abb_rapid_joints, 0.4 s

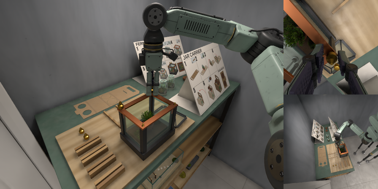R joints 62 106 -70 110 113 -102 -1, 651 -30 177, 0 1 -100, 80 -60 -1, 26. Torso joints 604. Base. Camera 312 294 444, 66 -53 -53, -64 -77 -1
MoveAbsJ [62.4,105.9,-70.1,109.7,112.6,-102.3,-0.8], vmax, fine, tool0;
g_MoveTo 26.4;
Set_torso [603.5];
Set_base [0.0,0.0,0.0];

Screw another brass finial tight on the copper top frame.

MoveAbsJ [62.2,105.3,-70.2,110.0,111.6,-102.7,-55.3], vmax, fine, tool0;
g_MoveTo 26.0;
Set_base [0.0,-0.2,0.0];
